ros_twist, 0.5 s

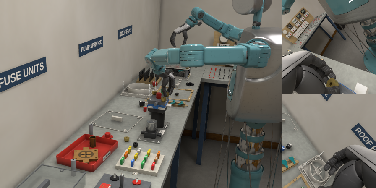R 473 -339 345, 0 0 -100, 97 26 0, 36, tips 14 21 124, 24 72 125, 6 73 125. L 452 121 176, 2 -1 -100, 44 90 0, 15, tips 17 -32 124, 24 -62 125, 5 -63 125. Base. Camera 190 1695 699, 23 -92 -32, -97 -26 4

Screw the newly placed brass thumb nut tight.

right_twist: {linear: {x: 0.000, y: 0.000, z: 0.000}, angular: {x: 0.00, y: 0.00, z: 0.00}}
right_gripper: {position: 0.036}
right_thumb: {thumb_x: 0.000, thumb_y: 0.000, thumb_z: 0.000}
right_index: {index_x: 0.000, index_y: 0.000, index_z: 0.000}
right_middle: {middle_x: 0.000, middle_y: 0.000, middle_z: 0.000}
left_twist: {linear: {x: 0.002, y: 0.001, z: 0.000}, angular: {x: 0.00, y: 0.00, z: -0.51}}
left_gripper: {position: 0.000}
left_thumb: {thumb_x: -0.001, thumb_y: -0.016, thumb_z: -0.011}
left_index: {index_x: -0.001, index_y: 0.007, index_z: -0.003}
left_middle: {middle_x: 0.000, middle_y: 0.008, middle_z: -0.003}
cmd_vel: {linear: {x: 0.000, y: 0.000}, angular: {z: 0.000}}
